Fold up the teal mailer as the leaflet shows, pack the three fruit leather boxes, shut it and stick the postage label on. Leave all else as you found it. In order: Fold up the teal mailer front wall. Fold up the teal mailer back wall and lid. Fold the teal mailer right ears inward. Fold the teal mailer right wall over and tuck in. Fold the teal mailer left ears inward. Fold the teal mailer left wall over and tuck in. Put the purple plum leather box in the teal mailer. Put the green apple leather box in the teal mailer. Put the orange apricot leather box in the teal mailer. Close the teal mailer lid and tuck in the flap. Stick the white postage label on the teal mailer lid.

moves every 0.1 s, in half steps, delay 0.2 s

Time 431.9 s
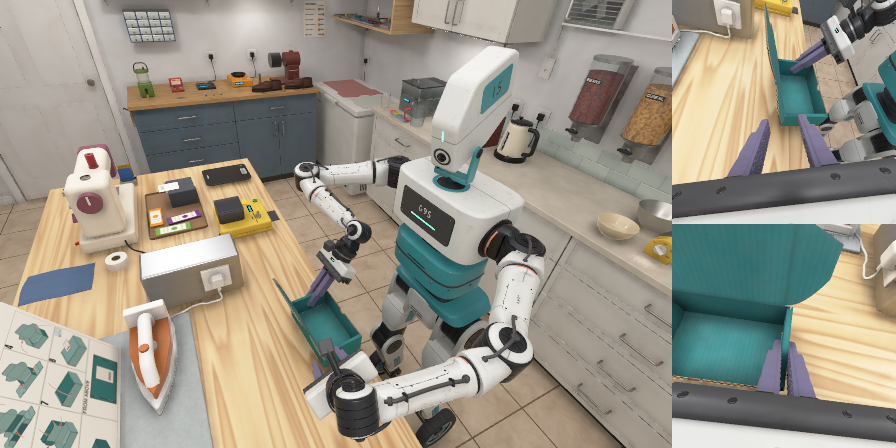C536 R492706425448579467446500584009e484644508 L509676360482567572579467551045e589639344

R502498499 B500500562
B500500566
B500500569
B500500573
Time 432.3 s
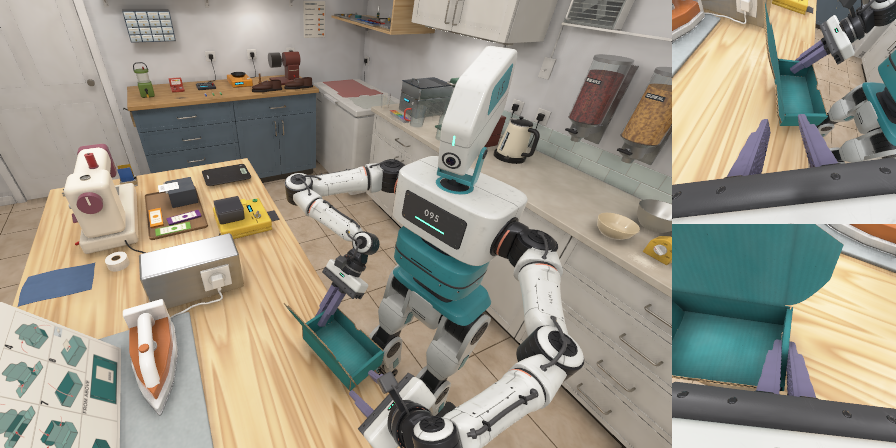C536 R502706406455579458432500573009e479644487 L530676346469567568569467564045e611639344

R500500500 L500500500500498500500 B500500576
L502500499 B500500578
B500500580
B500500582
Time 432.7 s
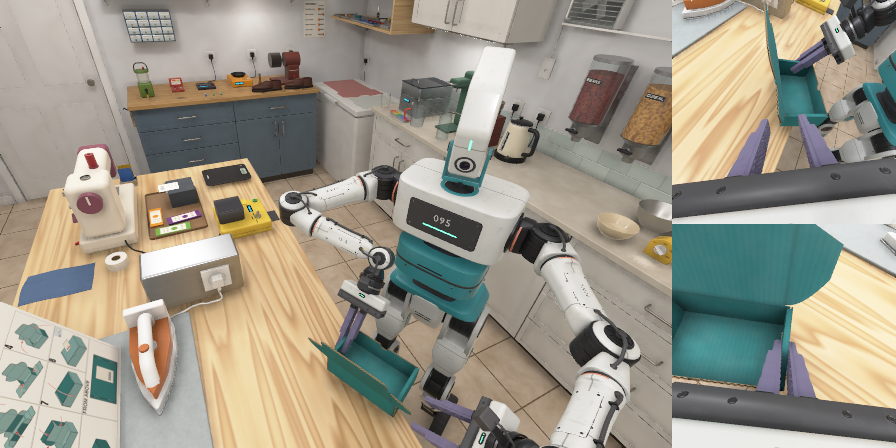C536 R519706385465579449417500556009e479644459 L559676332455567559553467578045e640639348

B500500583
B500500584
B500500585
B500500584
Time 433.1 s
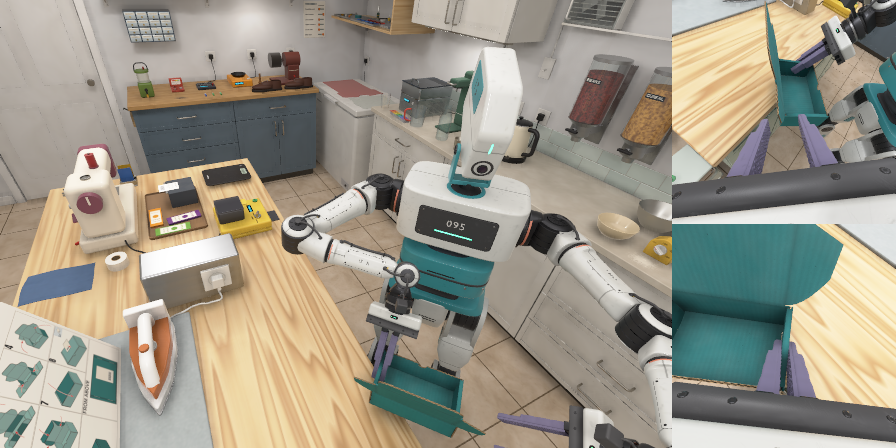C536 R543706366479579442406500534009e486644428 L595676325441567546532467589045e669639361

B500500583
B500500582
B500500581
B500500579
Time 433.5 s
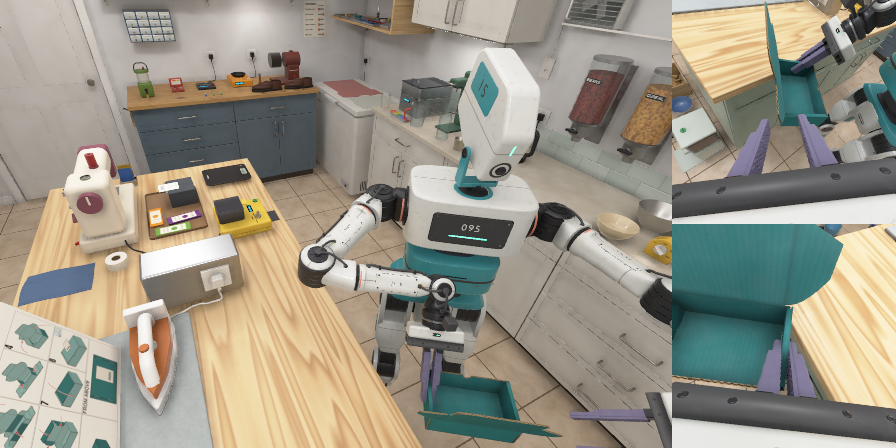C536 R572706354494579439400500509009e501644400 L633676328431567529508467594045e695639382

B500500577
B500500574
B500500571
B500500567
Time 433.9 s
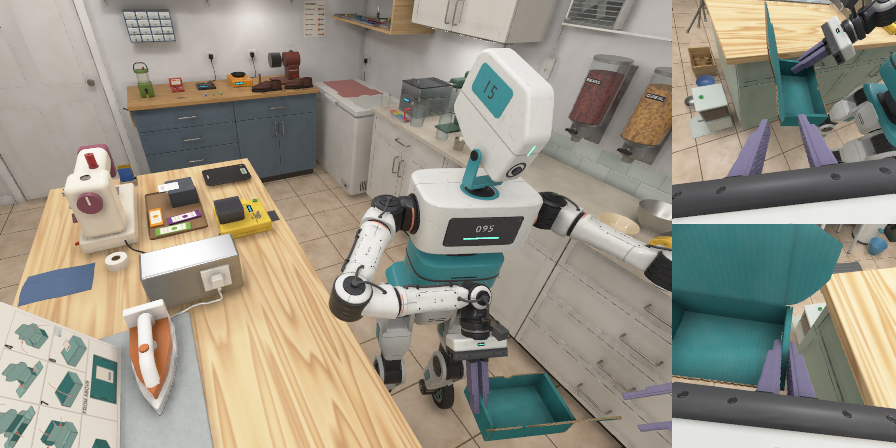C536 R601706350509579439401500484009e521644377 L667676339427567511485467593045e714639406

L498500501 B500500564
B500500559
B500500554
B500500550
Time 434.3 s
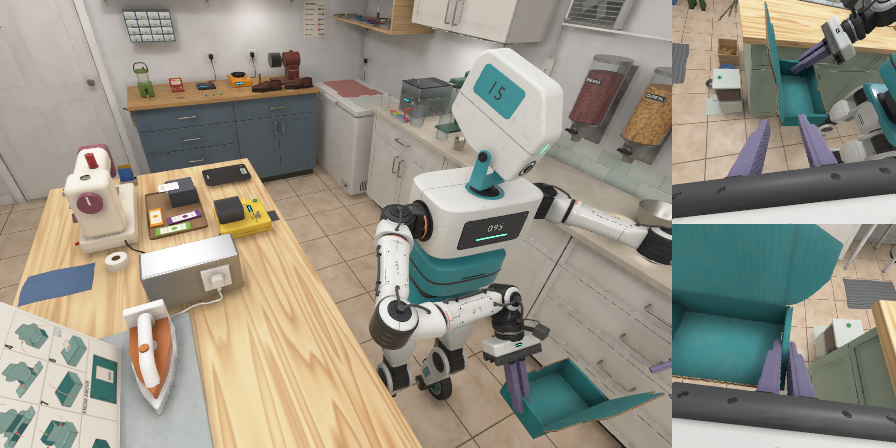C536 R626706352522579443407500464009e543644362 L692676355426567496466467588045e725639431

L499500498500502500500 B500500545
B500500539
R499500498 B500500533
B500500528
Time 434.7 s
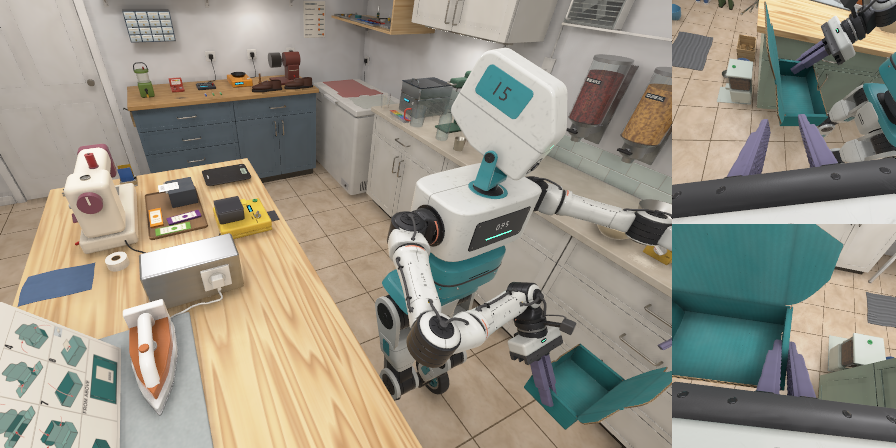C536 R644706357530579447413500450009e560644353 L709676371427567485453467582045e730639450

B500500522
R498500501 L499500498 B500500516
B500500510
L497500499
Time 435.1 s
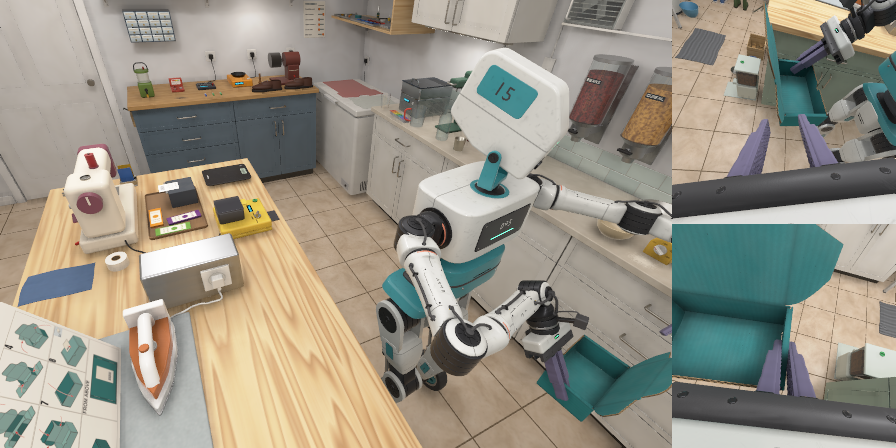C536 R654706361535579450418500443009e570644350 L718676380429567479446467578045e731639461

B496500501
B489500500
R498498501 B480500500
B472500500
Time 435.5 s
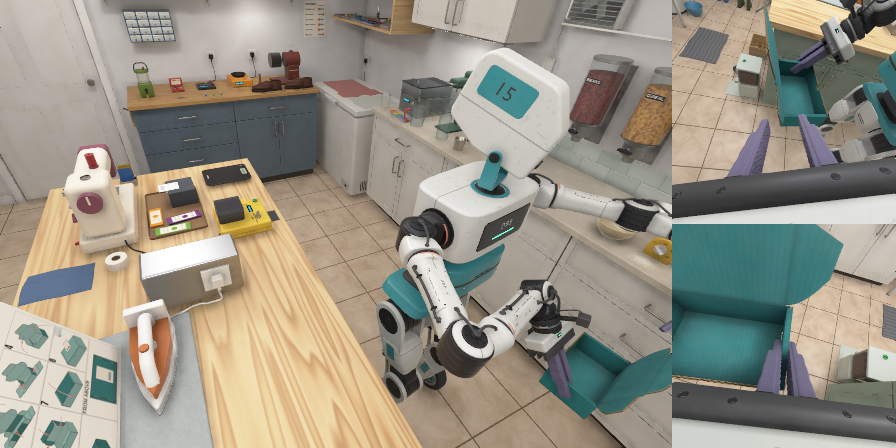C536 R656706362536579450419500441009e572644350 L719677382429567477445467577045e731639464

B465500500
B458500500
B452500500
B447500500
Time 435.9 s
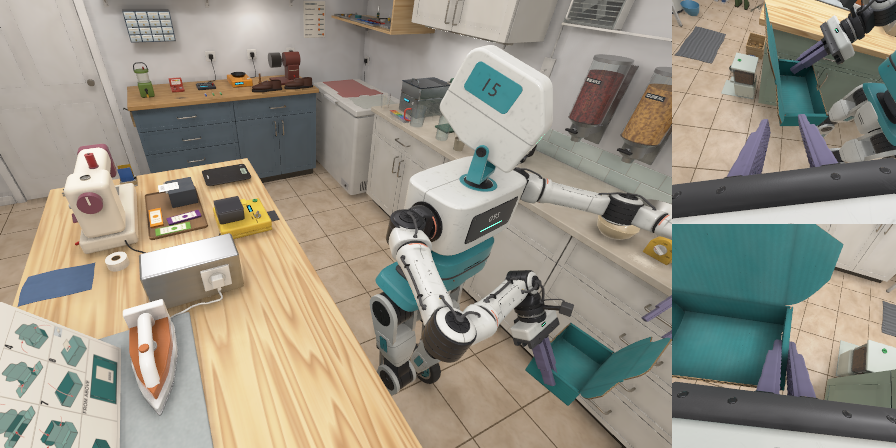C536 R649706371536579450419500441009e565644359 L712677392429567478445467577045e724639473

B442500500
L500500500 B437500500
B434500500
B432500500
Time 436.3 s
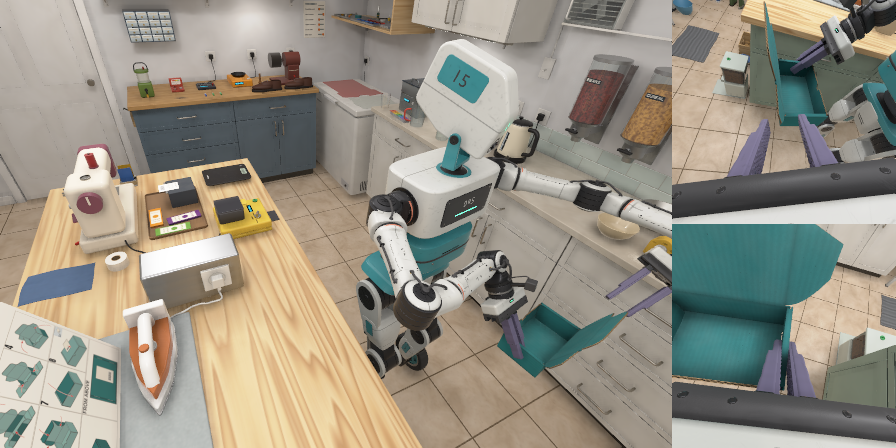C536 R636706390536579450419500441009e552644378 L699677411429567478445467577045e711639492

B431500500
B430500500
B430500500
B431500500
